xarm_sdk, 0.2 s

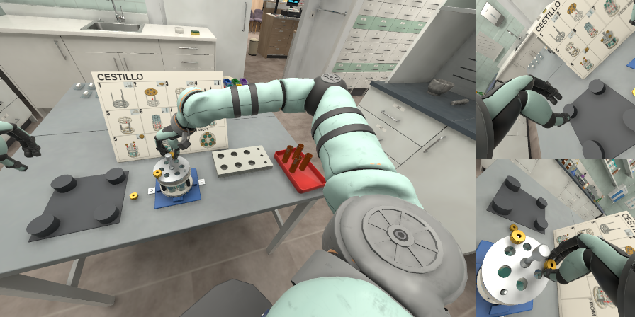R 541 -137 115, 0 0 -100, 80 60 1, 15, tips 12 25 104, 20 53 105, 5 53 104. L 588 135 202, 0 0 -100, -94 34 0, 28, tips 13 -19 105, 20 -59 106, 5 -60 106. Base. Camera 143 -53 494, 51 -47 -72, -60 -79 9
right.set_servo_cartesian([540.6, -136.8, 114.7, 179.7, -0.1, 127.1])
right.set_gripper_position(158)
right.move_thumb(11.8, 25.4, 104.2)
right.move_index(20.0, 52.6, 105.3)
right.move_middle(5.3, 53.3, 104.3)
left.set_servo_cartesian([587.9, 135.2, 201.5, 179.9, -0.2, -109.7])
left.set_gripper_position(293)
left.move_thumb(12.9, -19.0, 104.6)
left.move_index(19.7, -59.1, 105.6)
left.move_middle(5.3, -59.6, 105.5)
base.move(0.0, 0.0, 0.0)

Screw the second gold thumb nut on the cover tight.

right.set_servo_cartesian([541.0, -136.6, 116.2, 179.7, 0.0, 127.0])
right.set_gripper_position(1)
right.move_thumb(13.8, 30.4, 103.2)
right.move_index(20.0, 49.6, 105.3)
right.move_middle(5.3, 51.3, 104.3)
left.set_servo_cartesian([587.5, 135.4, 201.8, 179.9, -0.2, -109.8])
left.move_thumb(13.1, -18.5, 104.6)
left.move_index(19.7, -59.2, 105.5)
